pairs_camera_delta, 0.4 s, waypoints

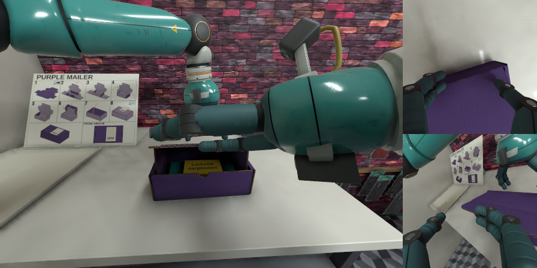R -3 4 176, -75 14 64, 66 10 75, 55, tips 0 -54 146, 12 18 147, -12 18 147. L 13 2 386, 12 89 44, 96 1 -27, 88, tips 0 53 145, 12 -52 147, -12 -52 147. Base. Camera 250, 0 -92 -39

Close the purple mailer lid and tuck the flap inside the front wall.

R: position x=-15 y=-5 z=+4 rotation rx=-13.1 ry=+0.3 rz=-1.9 grip=-20 thumb thumb_x=+0 thumb_y=+22 thumb_z=-1 index index_x=+0 index_y=+0 index_z=+0 middle middle_x=+0 middle_y=+0 middle_z=+0 | L: position x=+0 y=+6 z=-4 rotation rx=+9.1 ry=+22.1 rz=-12.6 grip=+1 thumb thumb_x=+0 thumb_y=+0 thumb_z=+1 index index_x=+0 index_y=+0 index_z=+0 middle middle_x=+0 middle_y=+0 middle_z=+0 | base forward=+0 left=+0 turn_left=+0.0
